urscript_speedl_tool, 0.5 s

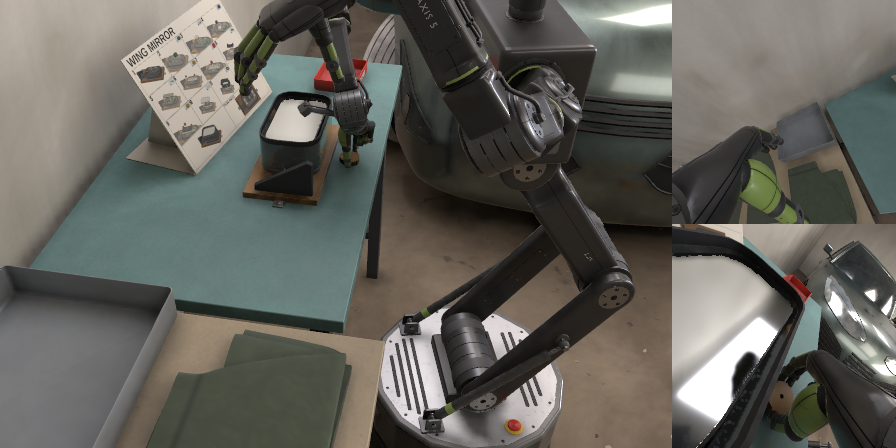R 41 956 1424, 1 100 0, 17 0 98, 41, tips 15 19 124, 24 74 125, 6 75 125, -10 40 59, -21 40 53. L -53 438 833, 0 100 0, 100 0 9, 96, tips 15 12 123, 21 -106 124, 4 -106 125, -13 -107 122, -28 -104 102. Base. Camera 1791, 1 63 77, 100 -1 0

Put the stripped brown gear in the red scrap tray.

speedl(in_tool([0.000, 0.001, -0.067, 0.00, 0.00, 0.00]), a=5) # right
rq_move(187) # right
set_thumb([0.000, 0.000, 0.000]) # right
set_index([0.000, 0.000, 0.000]) # right
set_middle([0.000, 0.000, 0.000]) # right
set_ring([0.000, 0.002, -0.002]) # right
set_little([-0.001, 0.002, -0.002]) # right
speedl(in_tool([0.000, 0.000, 0.000, 0.00, 0.00, 0.00]), a=5) # left
rq_move(0) # left
set_thumb([0.000, 0.000, 0.000]) # left
set_index([0.000, 0.000, 0.000]) # left
set_middle([0.000, 0.000, 0.000]) # left
set_ring([0.000, 0.000, 0.000]) # left
set_little([0.000, 0.000, 0.000]) # left
set_base([0.000, 0.000, 0.000])
